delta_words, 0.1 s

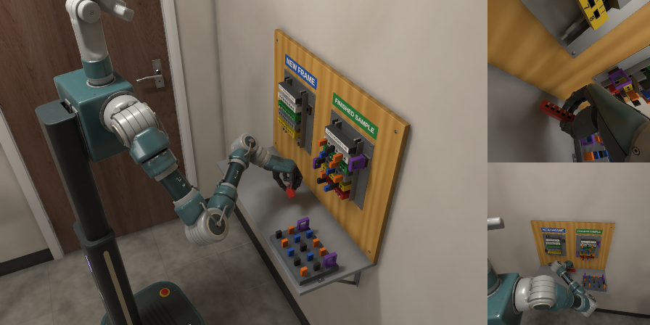R 128 991 1127, 26 94 -20, 96 -25 8, 16, tips 15 30 124, 24 61 125, 6 61 125, -10 43 56, -22 42 51. Base. Camera 1974, -2 62 79, 100 3 0

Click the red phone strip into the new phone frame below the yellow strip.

R left 6 up 5 away 3 tipnear 7 ccw 7 tipright 2 close 15t501510497i500495499m499494497r500500500l501499500 B500500500
